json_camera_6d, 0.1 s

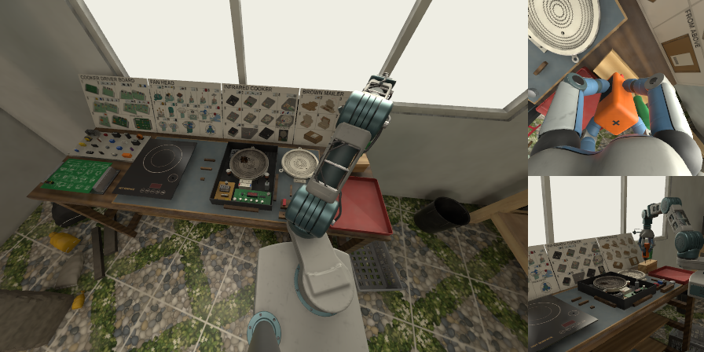R 394 -148 817, 1 57 82, 100 -1 0, 35, tips 0 -28 156, 28 0 157, 0 26 157, -26 0 157. Base. Head 3 55. Camera 761, 0 -57 -82
{"arm": {"position": [0.394, -0.148, 0.817], "rotation": [-0.009, -0.819, 0.573, 1.000, -0.010, 0.000], "gripper": 0.035, "thumb": [0.000, -0.028, 0.156], "index": [0.028, 0.000, 0.157], "middle": [0.000, 0.026, 0.157], "ring": [-0.026, 0.000, 0.157]}, "base": [0.000, 0.000, 0.000], "head": [0.054, 0.961]}

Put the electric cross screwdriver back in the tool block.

{"arm": {"position": [0.394, -0.148, 0.817], "rotation": [-0.008, -0.820, 0.572, 1.000, -0.010, 0.000], "gripper": 0.020, "thumb": [0.000, -0.013, 0.149], "index": [0.004, 0.000, 0.145], "middle": [0.000, 0.002, 0.144], "ring": [-0.002, 0.000, 0.144]}, "base": [0.000, 0.000, 0.000], "head": [0.053, 0.959]}
